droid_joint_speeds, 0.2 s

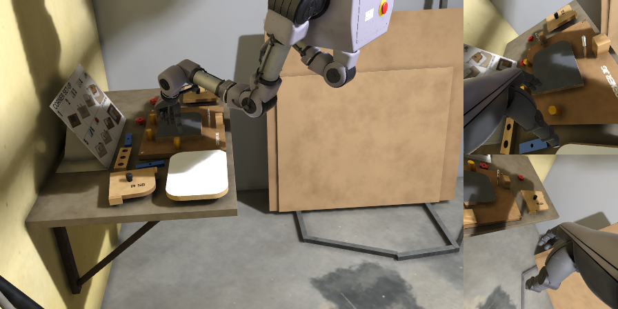R joints 6 -2 118 -7 -101 11, 433 -272 194, -23 7 -97, 94 -23 -24, 75, tips 15 2 125, 25 92 126, 5 92 125, -11 40 66, -27 38 59. L joints 19 -6 82 6 -75 -26, 554 190 94, -13 6 -99, -89 44 14, 96, tips 15 12 123, 26 -106 124, 5 -106 125, -11 -40 66, -27 -38 59. Torso joints 658. Base. Camera -616 1300 876, 55 -67 -50, -79 -61 -5

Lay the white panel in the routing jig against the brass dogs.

[0.70, -0.42, -1.07, -0.50, -0.36, 0.91, 0.02, 0.000, -0.036, 0.000, 0.003, 0.033, 0.000, 0.000, 0.032, 0.000, 0.000, 0.000, 0.000, 0.000, 0.000, 0.000, 0.15, -0.22, -0.27, -0.84, -0.11, 1.26, 0.00, 0.000, 0.000, 0.000, 0.000, 0.000, 0.000, 0.000, 0.000, 0.000, 0.000, 0.000, 0.000, 0.000, 0.000, 0.000, 0.000, 0.000, 0.000, 0.00]
